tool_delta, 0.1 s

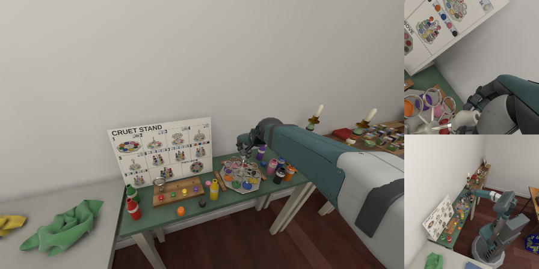R 193 410 460, 20 97 9, -30 -3 95, 23, tips 15 28 124, 24 67 126, 6 66 125. Base. Camera 571, 0 55 83, 100 0 0

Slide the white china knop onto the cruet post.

R499499501500504506485t501515496i499491498m500493498 B500500500
